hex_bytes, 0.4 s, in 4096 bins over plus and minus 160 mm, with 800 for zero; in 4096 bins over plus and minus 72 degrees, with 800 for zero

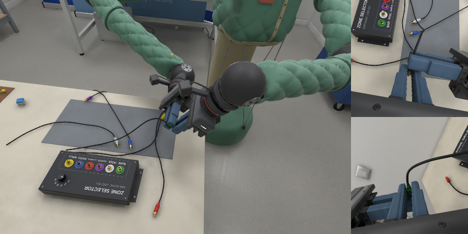R 7 401 326, -18 0 -98, -56 82 10, 9. L 28 406 317, -56 82 10, 18 0 98, 10. Camera 556, 4 75 65, 100 -5 0

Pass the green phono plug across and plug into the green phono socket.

7FF7FF800800800800FF47FF7FA7FF805805806C49
